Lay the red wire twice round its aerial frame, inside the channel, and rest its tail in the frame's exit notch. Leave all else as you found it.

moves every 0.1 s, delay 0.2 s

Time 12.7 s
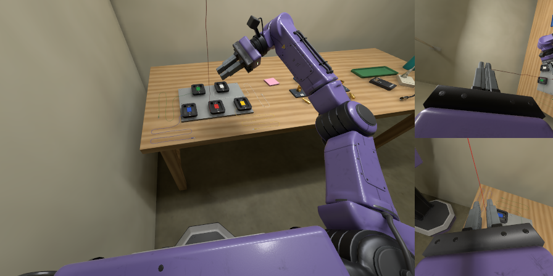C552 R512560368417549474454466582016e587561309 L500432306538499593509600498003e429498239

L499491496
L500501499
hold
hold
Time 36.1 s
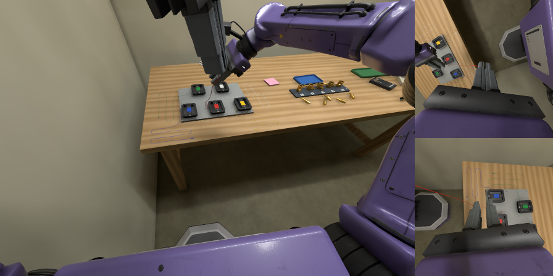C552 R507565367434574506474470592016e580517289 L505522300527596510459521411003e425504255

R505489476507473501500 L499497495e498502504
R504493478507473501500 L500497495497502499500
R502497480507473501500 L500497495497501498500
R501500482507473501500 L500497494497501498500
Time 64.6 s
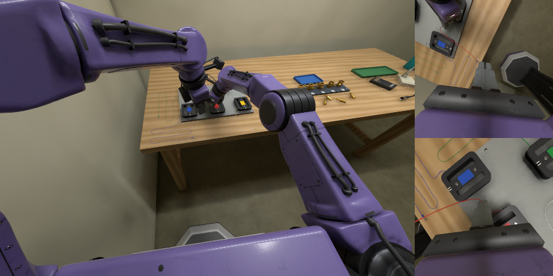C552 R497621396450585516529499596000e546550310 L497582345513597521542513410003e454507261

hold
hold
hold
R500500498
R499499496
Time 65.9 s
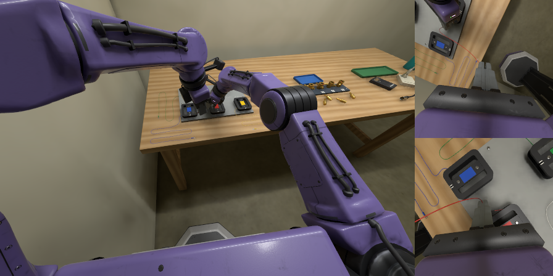C552 R498621395450585515527499596000e545548309 L497582345513597520542513410003e454507261

hold
hold
R500500499
R500500499499500500512
hold
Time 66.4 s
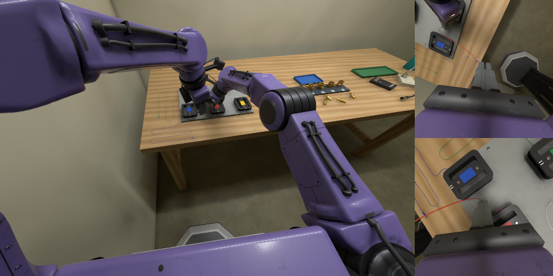C552 R498621396450585515528499596000e545549310 L497582345513597520542513410003e454507261

hold
hold
R501494499500500500504 L500499499
R505480496 L501497496499501500500
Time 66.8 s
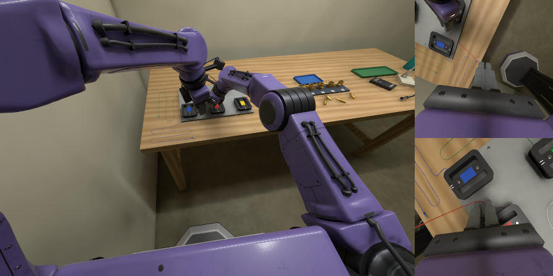C552 R498621395450585514527500596012e545550310 L497582345513597520542513410003e454507261

R508468493502497501500 L502495493498503499500
R509462490505490501500 L503492490497504499500
R509463487507483500500 L504492489497504499500
R508466486508478500500 L504492490497504499500
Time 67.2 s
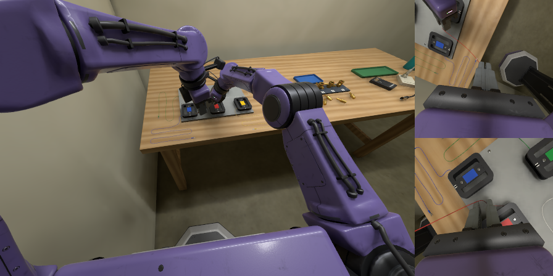C552 R499616394450585514526500596016e546546309 L498581344514597519541512410003e453506261

R508468485509475500500 L503493491497504499500
R508470484510474500500 L503493492497503499500
R508471483510474500500 L502494493497503499500
R508472482510474500500 L502496495
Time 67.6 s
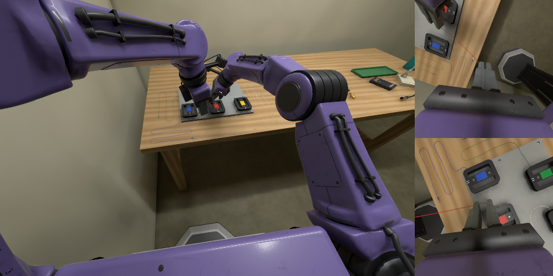C552 R502606390447584510505491599016e550538306 L499579341516598516537509408003e452506260

R507473482509474501500 L501497497
R507475481509474501500
R506478481509474501500
R506479481510474500500 L500500499
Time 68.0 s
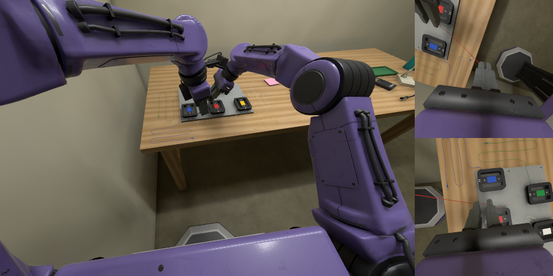C552 R504597385445583505479480596016e555532304 L499577339517598513535507407003e451506260

R505483481510474500500
R504485482510475500500
R503489483510475500500
R502492484510474500500
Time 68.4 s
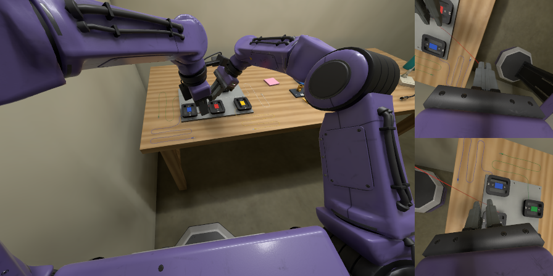C552 R506591380444583498454471584016e559528302 L499577339517598513535506407003e451505260

R502496486510474500500
R500499487509474501500
R499503488509475501500
R497508490509475500500
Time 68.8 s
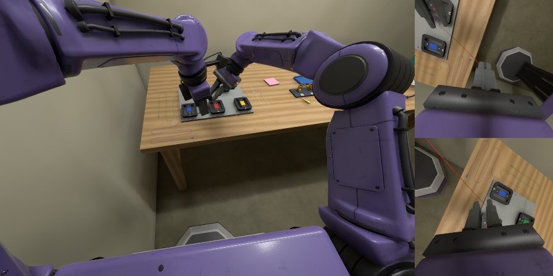C552 R506589375445583493434463566016e561526300 L499577339517598513535506407003e451505260

R496510492508478500500
R497510495507483500500
R497507497505489500500
R498504499503494500500
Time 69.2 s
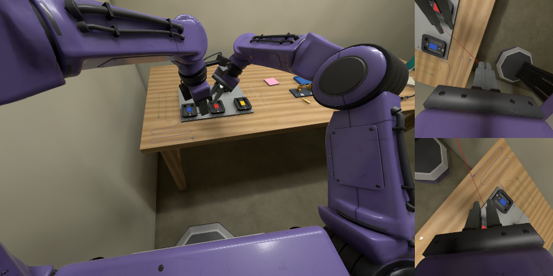C552 R505591372448584487421458544016e562528301 L499577339517598513535506407003e451505260

R499502499501497500500
hold
hold
hold
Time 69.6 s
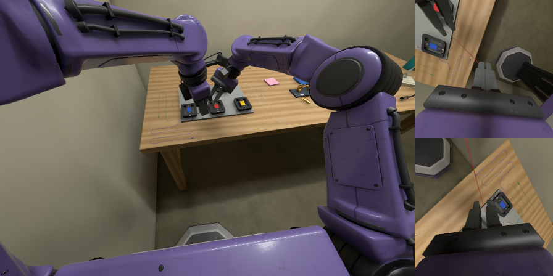C552 R505592371449585486418456536016e561529302 L499577339517598513535506407003e451505260

L500499499
L500498497
L500497495
L499496494
L499495493
L499495493
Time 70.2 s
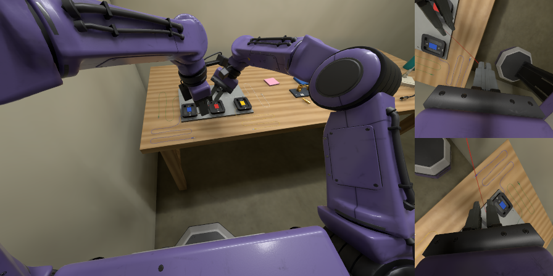C552 R505592371449584485418456536016e561529302 L499577338517598513535506407003e450505259

L500495493
L500495493
L500495492
L500500499
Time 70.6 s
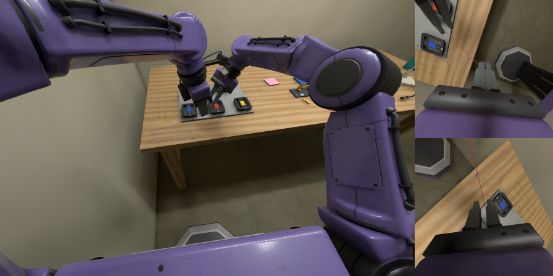C552 R505592371449584485418456536016e561529302 L499576336517598513535507407003e450504257

hold
hold
hold
L500499500
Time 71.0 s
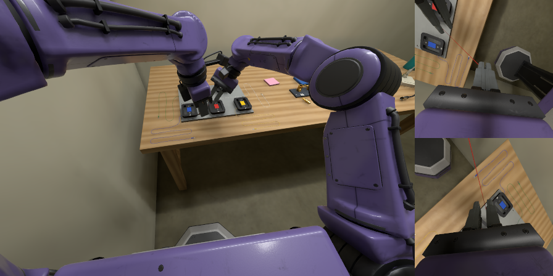C552 R505592371449584485418456536016e561529302 L499576336517598513535507407003e450504257

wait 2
R496505499
R491514497
R486522495
R484525495
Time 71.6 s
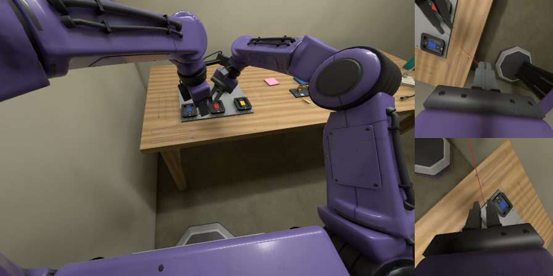C552 R504593371449584485418456536016e561529302 L499576336517598513535507407003e450504257

R487521496
hold
hold
R499502499 L500499499
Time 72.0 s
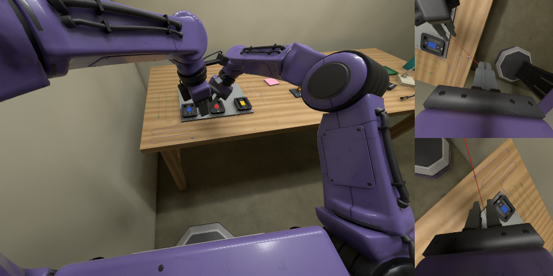C552 R500600370449585485418456536016e559530303 L499576336517598513535507407003e450504257

hold
R499500499500500500484
hold
hold
